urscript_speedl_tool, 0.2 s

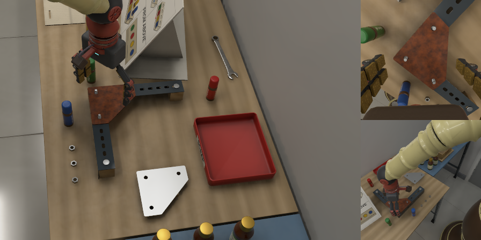R -81 997 828, 1 100 0, 84 0 -55, 121. Camera 1079, 9 80 60, 99 -11 0

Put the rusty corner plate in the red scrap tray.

speedl(in_tool([-0.009, 0.001, 0.060, 0.00, 0.00, 0.00]), a=5)
rq_move(20)
